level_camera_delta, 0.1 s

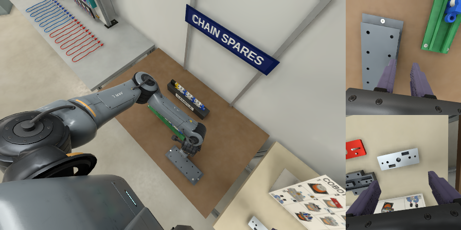R 464 734 -288, 0 100 0, -68 0 73, 94. L 79 846 102, 0 100 0, 72 0 70, 30. Base. Head 47 69. Camera 920, 0 93 36, 100 0 0

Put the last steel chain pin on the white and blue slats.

R500500500500500500500 L514500440500500500500 B500500500
